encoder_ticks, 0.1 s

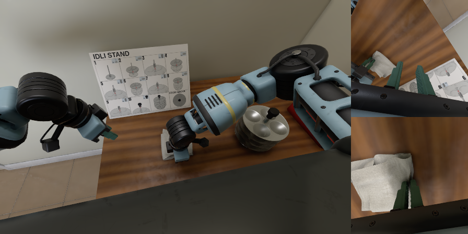R joints 108 20 -120 115 69 -64 12, 366 -67 14, 7 1 -100, -100 0 -7, 7. L joints 99 49 -80 126 79 -81 20, 418 150 174, 15 -21 -97, 83 56 1, 29. Torso joints 456. Base. Camera 155 -14 563, 58 -12 -80, -20 -98 0
3279,2274,685,3355,2837,1320,2180,7,3174,2607,1133,3478,2947,1127,2272,29,456,0,0,2048

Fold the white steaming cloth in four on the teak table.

3277,2274,684,3346,2838,1323,2173,7,3175,2606,1133,3477,2948,1127,2271,29,456,0,0,2048
